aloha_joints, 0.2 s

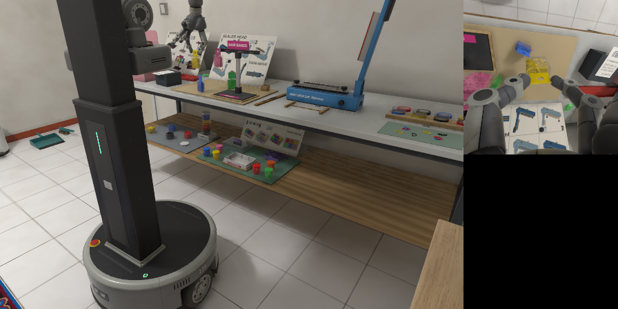R joints 10 24 26 113 -15 44 -86, 558 147 1006, 8 17 -98, -1 99 17, 32, tips 0 -29 176, 30 127 155, 0 26 179, -30 126 155. Torso joints 801. Base. Camera -726 -960 1211, 74 51 -43, 56 -83 -2
[0.180, 0.422, 0.459, 1.979, -0.263, 0.769, -1.494, 0.21, 0.000, -0.029, 0.176, 0.030, 0.127, 0.155, 0.000, 0.026, 0.179, -0.030, 0.126, 0.155, 0.801, 0.000, 0.000, 0.000]

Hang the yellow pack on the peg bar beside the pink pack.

[0.321, 0.337, 0.477, 2.045, -0.213, 0.810, -1.632, 0.11, 0.000, -0.023, 0.174, 0.030, 0.127, 0.155, 0.000, 0.018, 0.177, -0.030, 0.126, 0.155, 0.801, 0.000, 0.000, 0.000]
